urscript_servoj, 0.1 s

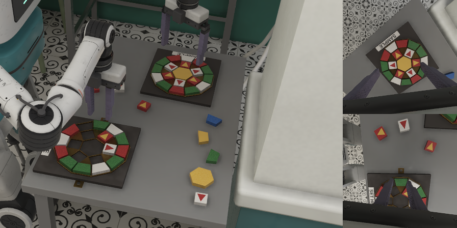R joints 72 32 -78 120 -102 99 3, 352 -93 911, -1 0 -100, 99 -13 -1, 41. L joints 99 35 -103 84 98 -83 -73, 529 201 949, 0 1 -100, 87 -50 0, 128. Torso joints 382. Base. Camera 655 -1116 1896, -8 73 -68, 98 18 8
servoj([1.2580, 0.5550, -1.3697, 2.0951, -1.7787, 1.7305, 0.0605]) # right
rq_move(173) # right
servoj([1.7196, 0.6155, -1.7957, 1.4605, 1.7051, -1.4527, -1.2717]) # left
rq_move(0) # left
set_torso([0.382])
set_base([0.000, 0.000, 0.0000])

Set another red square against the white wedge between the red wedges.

servoj([1.2817, 0.3963, -1.3773, 1.8854, -1.8033, 1.7252, 0.0780]) # right
servoj([1.7190, 0.6161, -1.7954, 1.4599, 1.7059, -1.4523, -1.2728]) # left
